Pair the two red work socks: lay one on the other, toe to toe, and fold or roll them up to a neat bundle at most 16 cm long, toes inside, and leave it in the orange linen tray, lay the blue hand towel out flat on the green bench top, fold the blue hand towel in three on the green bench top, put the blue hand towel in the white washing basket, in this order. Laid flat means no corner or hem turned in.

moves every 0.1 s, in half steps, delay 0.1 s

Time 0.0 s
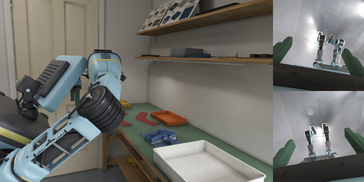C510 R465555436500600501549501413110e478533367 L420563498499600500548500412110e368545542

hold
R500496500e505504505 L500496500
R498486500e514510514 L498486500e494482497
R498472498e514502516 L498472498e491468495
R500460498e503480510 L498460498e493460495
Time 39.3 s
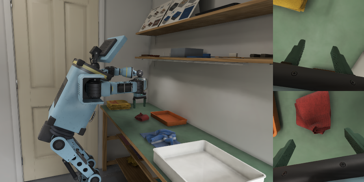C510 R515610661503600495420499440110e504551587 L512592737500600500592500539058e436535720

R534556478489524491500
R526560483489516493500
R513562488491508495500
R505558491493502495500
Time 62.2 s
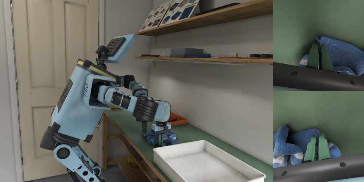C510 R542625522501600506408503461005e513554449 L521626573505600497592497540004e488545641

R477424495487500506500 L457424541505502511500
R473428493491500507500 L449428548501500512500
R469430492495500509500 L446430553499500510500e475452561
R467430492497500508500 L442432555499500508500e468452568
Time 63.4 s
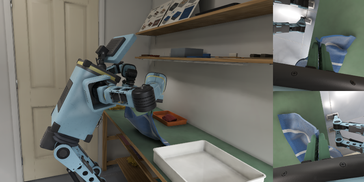C510 R522577517486599494409485461004e510541447 L484579606486599494591515538004e461519680

R471428491495500509500 L446428553497500510500e435476546
R467434490497500510500 L441434547497500510500
R449454482495500513500 L429454531495500513500
R435476476494500515500 L421476512496500515500
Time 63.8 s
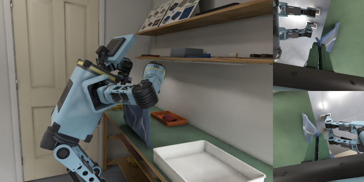C510 R514564514479597491410477462004e510538448 L470565616479597491590523538004e448516690

R435494476493500513500 L425494499496500515500
R445502478495500511500 L441502493495500513500e481500512
R470504487 L467504496
R491502495498500504500
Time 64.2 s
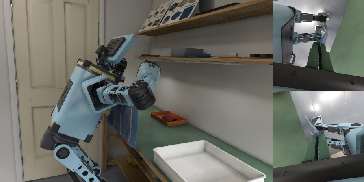C510 R502563509473595488412470463004e507539445 L458564615472595488588530537004e443516692

hold
L500500502
hold
L500500500
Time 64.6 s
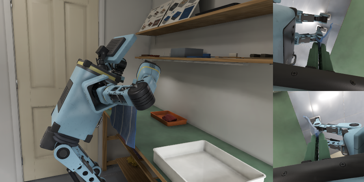C510 R502563509472595488412469463004e507539445 L458564615472595488588531537004e443516693

hold
hold
hold
hold
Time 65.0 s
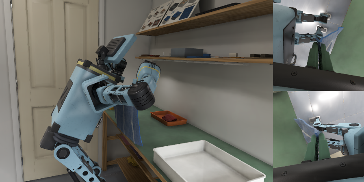C510 R502563509472595488412469463004e507539445 L458564615472595488588531537004e443516692

hold
hold
hold
hold
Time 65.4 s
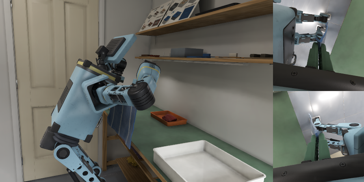C510 R502563509472595488412469463004e507539445 L458564615472595488588531537004e443516692

hold
hold
hold
hold
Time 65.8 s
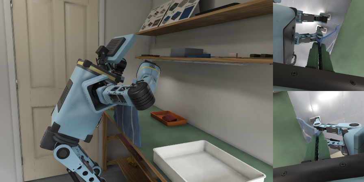C510 R502563509472595488412469463004e507539445 L458564615472595488588531537004e443516692

hold
hold
hold
hold
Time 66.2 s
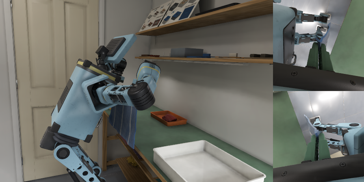C510 R502563509472595488412469463004e507539445 L458564615472595488588531537004e443516692

hold
hold
hold
hold
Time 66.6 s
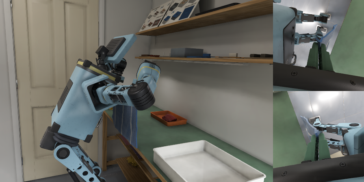C510 R502563509472595488412469463004e507539445 L458564615472595488588531537004e443516692

hold
hold
hold
hold
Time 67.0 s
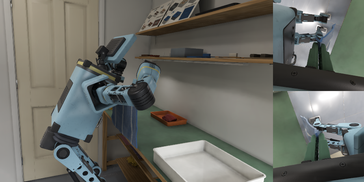C510 R502563509472595488412469463004e507539445 L458564615472595488588531537004e443516692

hold
hold
hold
hold
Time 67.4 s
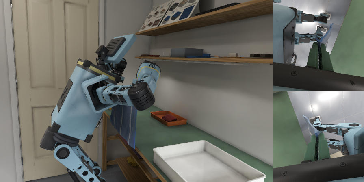C510 R502563509472595488412469463004e507539445 L458564615472595488588531537004e443516692

hold
hold
hold
hold
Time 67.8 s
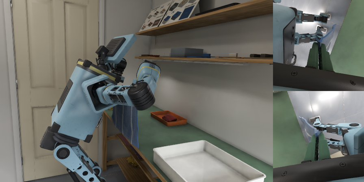C510 R502563509472595488412469463004e507539445 L458564615472595488588531537004e443516692

R502528502 L502526500500500502500
R502556502498500502500 L504554500498500504500
R513572507498500504500e496514497 L515570504499500506500
R528574513498500504500 L529570509498500504500
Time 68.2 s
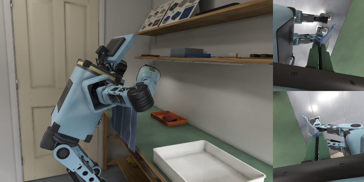C510 R503573510470594487413467463004e506541444 L459574615469594487587533537004e446521693

R553554522 L555552520
R576532531 L578530529e514526500
R587520536 L589518534e514518498
R589520536 L589518536e517516494
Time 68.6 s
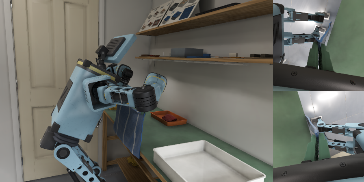C510 R518581517469594487413466463004e514542450 L474582621469594487587534536004e450528693

R589524536500500498500 L589522536502500498500e521518491
R587528534502500496500 L587528534502500496500e523516489
R585534534501500494500 L584534532501500494500
R582542532501500494500 L584540532503500494500
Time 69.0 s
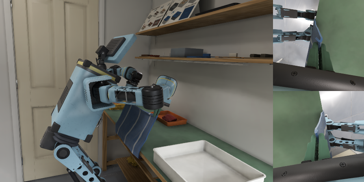C510 R536587524470595488413468463004e522543460 L492589629471595487587532537004e455532691

R580548533503500494500e529510541 L582546532503500494500
R578550531503500492500e527506543 L580548531503500492500
R576550529503500492500 L576550529503500492500
R574552529503500492500 L572552528503500492500
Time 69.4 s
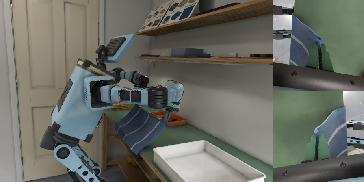C510 R553598532475596490411473463004e529545470 L509599636475596490589527537004e461538687

R570558528503500492500 L570556526503500492500
R566558526503500492500 L568558526503500492500
R563560525503500492500 L563560525503500492500
R561560523503500492500 L561560523503500492500
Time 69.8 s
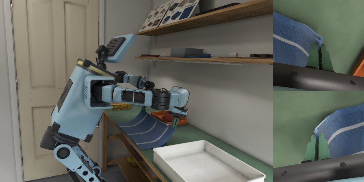C510 R568610538479597492410478462004e533551480 L524612642480598492590522538004e467545682

R553558522503498492500 L557558519503498492500
R547556519501498492500 L549554518
R536552514 L538552516502500496500
R527548511 L527550511
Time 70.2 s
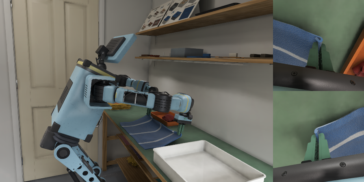C510 R578623542483598492410481461004e536556490 L534624647483598493590519538004e472553675

R523546507502500498500 L523546507
R519540506 L519538506
R511524505 L511522505
hold
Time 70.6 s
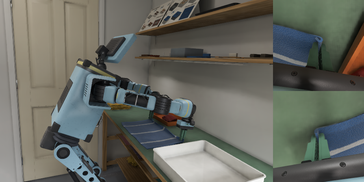C510 R582631544483598493410482461004e536560495 L538632648483598493591518538004e475558671

L500500500
L500500500500500498500
L500502500
hold
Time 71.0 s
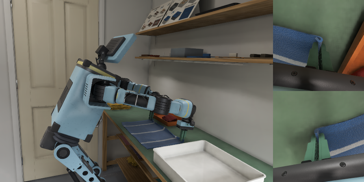C510 R582631544484598493409482461004e536560495 L538632648484598493591517538004e475558671

hold
R502496500500500500540 L502494502500500500540
R504492502500500500540 L504490502500500500540
R506488503500500498540 L506488501500500500540
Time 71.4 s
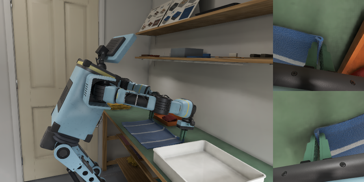C510 R582630544483598493409482461021e536560495 L538631648484598493591518538022e475557671

R506484503500500498531 L506486501500500500530
R506468503 L506468503
R500450504500498500500 L504452502502502500500e500466504
R479438509502486500500e499464478 L500446502500512498500
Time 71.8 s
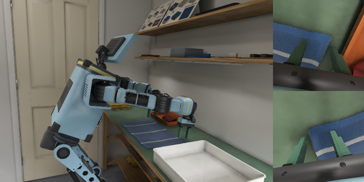C510 R583623545484599493410483461052e537557495 L539624649484598493591517538052e475553671

R453436514504470500500 L494450501498524496500
R426440521506454499500 L488464499497538492500
R402450526506444501500 L482484498499548492500
R395454529506440501500 L481490496497550492500
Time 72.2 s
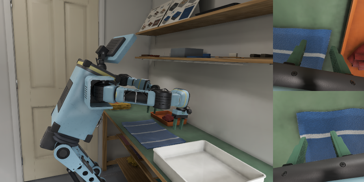C510 R568610549488599492427486434052e535550486 L537617649487599496598514512052e472548675

R395454529506438499500 L481490496497550492500
R395456529506436501500 L482490498497550492500
R395454531506436501500e497474494 L483488496497550492500
R395456531506438501500 L483488496497550492500
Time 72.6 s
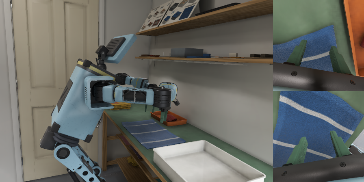C510 R544600554493599492466490407052e534546483 L533615648491600498596508473052e469547680

R393454531506438501500 L481490496497550492500
R393456531506438501500 L481492496497550492500
R395454533508438501500 L481488496497550490500
R393454533508438501500 L481488496497550492500
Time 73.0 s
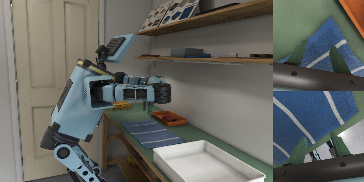C510 R521590561497600494513495401052e535541487 L529612647497600498579501438052e464545685

R393454533506438499500e511468557 L481490496497550492500
R395456533506438499500e508462568 L483490496497550492500e480488519
R401458532506442501500 L483490496497548492500e482490516
R421464526504452502500 L487490495497538494500
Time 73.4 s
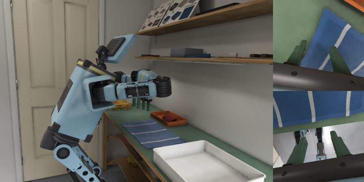C510 R498581567500600498555498417052e537534501 L525610646501600496550496414052e460544689

R442476517504466502500 L490496497500526496500
R469488510502482502500 L496498498500514498500
hold
hold
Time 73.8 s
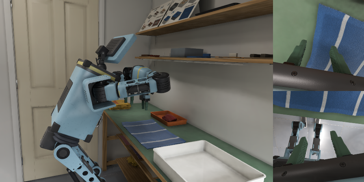C510 R490577569500600500569500427052e537531508 L524609645502600495538495408052e459544690

hold
R495514525500506500500
R488528552498510500500
R483544577498514500500
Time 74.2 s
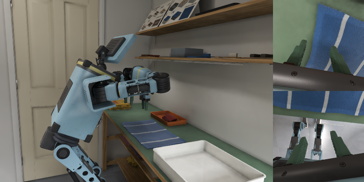C510 R489580574500600499566499425052e537532515 L524609645502600495539495408052e459544690

R479554595498518500500e490518602
R476560604496518500500e481522611
R474562606496518500500e473528610
R474564606498520500500e466528603
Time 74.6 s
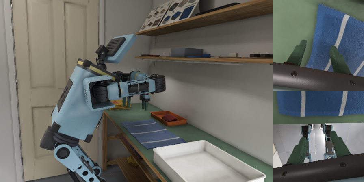C510 R483593596499600496555497416052e533538538 L524609645502600495539495408052e459544690

R477562608498520500500
R476560606498520500500
R478558599498518500500
R482546581500514500500
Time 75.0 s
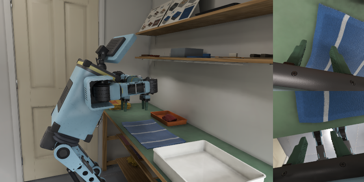C510 R478606619498600493542495409052e522545559 L524609645502600495539495408052e459544690

R487532558500510500500
R494518531
R499506508502502500500
L500500500
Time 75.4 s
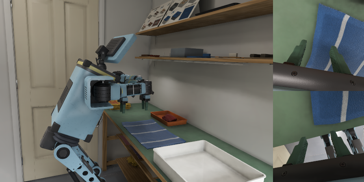C510 R476611627497600493537494407052e518548565 L524609645502600495539495408052e459544690

hold
R502504502 L502504502
R512520503500500498500 L513524505
R523540503502500496500 L525548509
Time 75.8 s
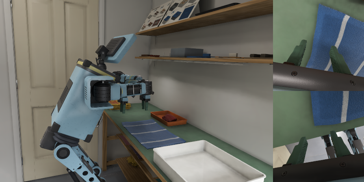C510 R477613627498600493537495407052e518549565 L525611646502600495539495408052e460545689

R531556506502498496500 L536568512
R533564506502498496500 L540576513
R527560505502498496500 L530570513
R516552502502500496500 L517558506
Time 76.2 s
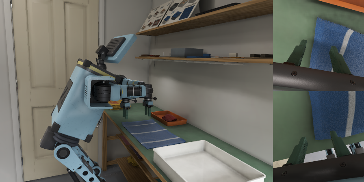C510 R484626628501600494538494408052e518555564 L532627649501600495539495408052e464554685

R504544502502500498500 L508546503500502498500
R500538500 L502538502
R500522500 L500520500
L500506498
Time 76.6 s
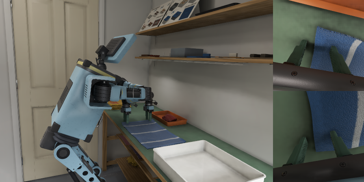C510 R484633628502600495538495408052e517559564 L533635649502600495538495408052e465558683

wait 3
L500502500
R500504500 L500506500
L500508500
hold
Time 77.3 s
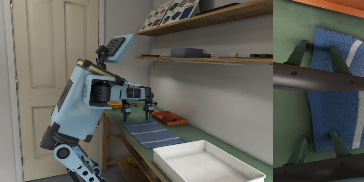C510 R484633628502600495538495408052e517559564 L533635649502600495538495408052e465558683

hold
R506504485500500500460 L506508485498500500460
R513504470500500500460 L511508471498500500460
R513504470498500500460 L512508466498500500460
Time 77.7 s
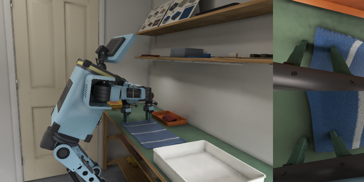C510 R485633627502600496538495408038e519559562 L534635648502600495538495408040e467559681

R508504481498500500490 L509508477500500500490
R503504492500500500492 L503508490500500500491
R502506496500500500492 L500508498498500500494
R500504500500500502493 L501508494498500500490
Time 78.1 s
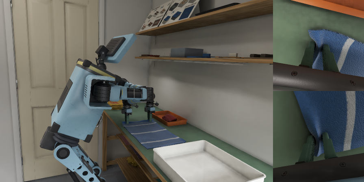C510 R486633623503600495538494408009e521559560 L536635644502600495538494408014e468559680

R500506502 L498508504502500502495
hold
hold
L498508502500500500500
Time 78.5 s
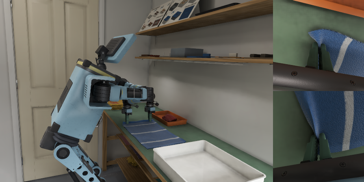C510 R486633623502600495538494408007e521559560 L536635643502600495538495408004e468559679

hold
hold
hold
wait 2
R505482491504500502500 L501486492502500502500
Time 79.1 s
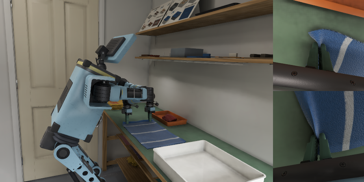C510 R486633623502600494538494408007e521559560 L536635643503600495538494408004e468559680

R510456479506500501500 L506460479504500503500
R514434466506500503500 L512436464506500503500
R515426456506500503500 L515426454506500503500
R519426443 L519426443
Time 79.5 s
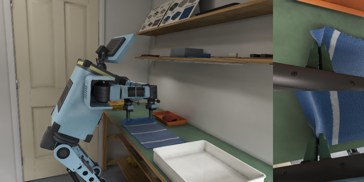C510 R489621616500600499538499408006e528551551 L538623636501600499538499407004e472553675

R524432433 L524432435502500502500
R529446420500502502500 L527446422
R531462410 L529462410
R533484403 L533484403
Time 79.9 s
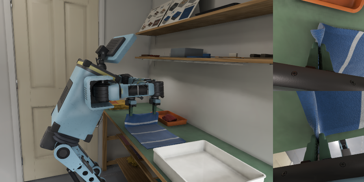C510 R495608599500600500538501407006e535544533 L544610619500600499538500408004e481547662

R533504403e520494399 L533504403500500498500
R531524410e513504404 L531524408497500494500
R530536416 L530536416495500491500
R525548424 L527546426493500489500
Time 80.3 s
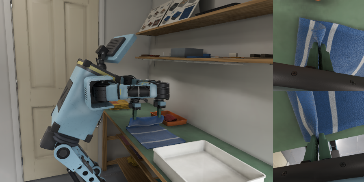C510 R503612579500600500538500407006e538545511 L552614599504600498538497408004e487550644

R520552435 L523554437492500487500
R516552450 L518552449492500487500
R514550462 L514548462492500487500
R511546471 L511546471493498489500
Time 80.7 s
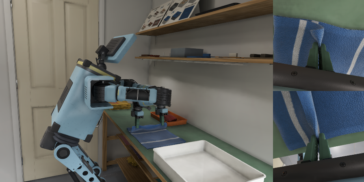C510 R507624567500600500538500407006e538552498 L556625588513599493537488408004e488558636

R507540477 L507540475493500491500
R504524485 L504524485495500493500
hold
hold
